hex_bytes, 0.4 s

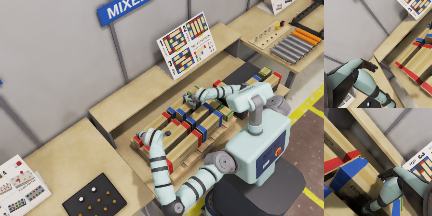R 41 1456 1110, 0 100 0, -69 0 72, 75, tips 12 -5 104, 18 84 106, 4 83 105. L -182 1179 685, 0 100 0, 67 0 -74, 81, tips 13 10 103, 18 -89 104, 3 -90 105. Base. Camera 1674, -7 80 60, 100 9 0

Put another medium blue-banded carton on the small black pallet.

8017FF8208008008002497FF8468007FF7C78007FF7BD800800800800800800800000800800800800800800800800800800800800
